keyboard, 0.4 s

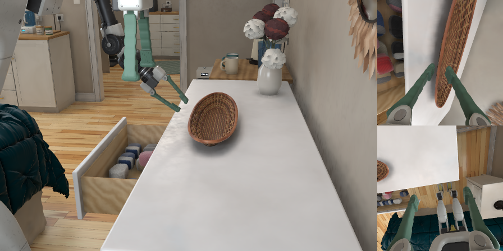R -103 162 803, 0 100 0, -13 0 -99, 124. L -34 426 1424, 73 67 -9, 67 -74 -9, 30. Camera 1331, 0 34 94, 100 1 0

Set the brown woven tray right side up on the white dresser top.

L> a20 r60 w4 i1 j10
